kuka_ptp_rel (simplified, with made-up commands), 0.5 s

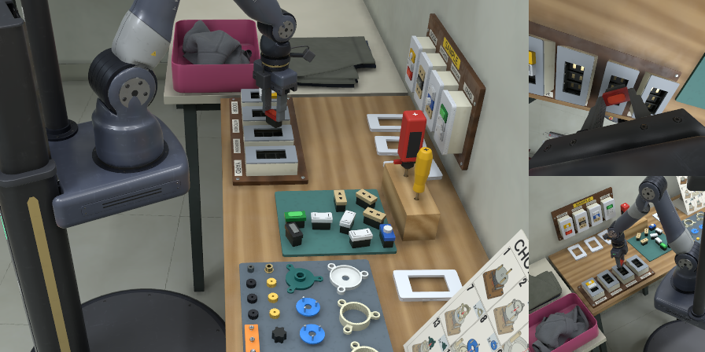R joints -5 34 106 -1 41 -5, 429 32 108, -1 -1 -100, 18 -98 1, 43. Torso joints 532. Base. Camera -271 -1237 943, 38 72 -58, 89 -46 2

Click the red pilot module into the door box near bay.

PTP_REL {A1 -17.03, A2 6.65, A3 -12.80, A4 0.29, A5 6.27, A6 40.89}
GRIP(32.7)
